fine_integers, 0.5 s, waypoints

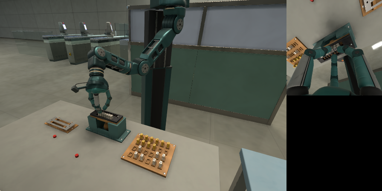R 333 -489 141, 0 0 -100, -97 24 0, 19, tips 0 -18 153, 15 9 152, -15 9 152. Base. Camera 938 -493 486, -85 30 -43, 33 94 2
33319,-48942,14125,19394,-24689,-49,1904,0,-1806,15295,1534,886,15233,-1532,885,15244,0,0,0

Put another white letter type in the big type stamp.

47820,-41250,12255,19155,-24368,78,1963,0,-1815,15295,1497,922,15235,-1542,917,15246,17,1,0
